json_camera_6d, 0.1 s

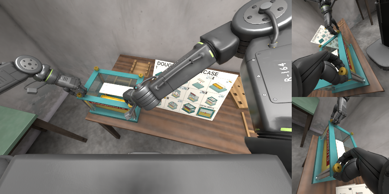R -69 35 513, 1 52 85, -67 -63 39, 21, tips 11 21 105, 20 57 106, 5 53 105, -8 34 48, -18 35 43. L -330 -13 542, -1 53 85, -100 7 -6, 23, tips 13 -20 105, 21 -55 105, 5 -56 106, -8 -35 47, -18 -35 43. Base. Head 0 58. Camera 666, 0 -52 -85
{"right": {"position": [-0.069, 0.035, 0.513], "rotation": [-0.741, 0.574, -0.347, -0.671, -0.629, 0.392], "gripper": 0.021, "thumb": [0.011, 0.021, 0.105], "index": [0.020, 0.057, 0.106], "middle": [0.005, 0.053, 0.105], "ring": [-0.008, 0.034, 0.048], "little": [-0.018, 0.035, 0.043]}, "left": {"position": [-0.330, -0.013, 0.542], "rotation": [0.090, 0.848, -0.523, -0.996, 0.071, -0.056], "gripper": 0.023, "thumb": [0.013, -0.020, 0.105], "index": [0.021, -0.055, 0.105], "middle": [0.005, -0.056, 0.106], "ring": [-0.008, -0.035, 0.047], "little": [-0.018, -0.035, 0.043]}, "base": [0.000, 0.000, 0.000], "head": [0.000, 1.018]}

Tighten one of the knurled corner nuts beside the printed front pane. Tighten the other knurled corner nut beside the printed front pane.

{"right": {"position": [-0.069, 0.035, 0.513], "rotation": [-0.281, 0.818, -0.502, -0.960, -0.240, 0.146], "gripper": 0.032, "thumb": [0.012, 0.014, 0.105], "index": [0.020, 0.064, 0.106], "middle": [0.005, 0.063, 0.105], "ring": [-0.008, 0.034, 0.050], "little": [-0.018, 0.034, 0.044]}, "left": {"position": [-0.330, -0.013, 0.541], "rotation": [0.611, 0.673, -0.417, -0.792, 0.515, -0.328], "gripper": 0.031, "thumb": [0.013, -0.014, 0.104], "index": [0.021, -0.062, 0.105], "middle": [0.005, -0.063, 0.105], "ring": [-0.009, -0.035, 0.048], "little": [-0.018, -0.034, 0.044]}, "base": [0.000, 0.000, 0.000], "head": [0.000, 1.018]}
